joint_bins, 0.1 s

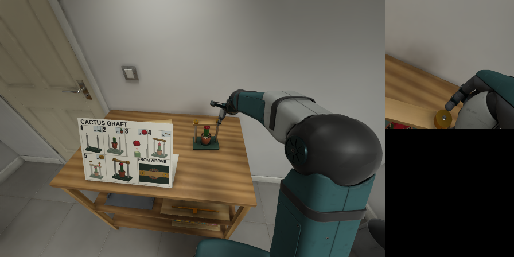R joints -17 19 99 24 25, 626 207 180, -1 26 -96, 100 -4 -3, 20, tips 14 22 124, 16 71 125, 6 44 70. Torso joints 567. Base. Head 14 43. Camera 20 193 674, 71 18 -68, 25 -97 0

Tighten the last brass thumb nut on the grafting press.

128 128 128 128 128 51 128 128 128 128 128 128 128 128 129 128 128 128 128 128 128
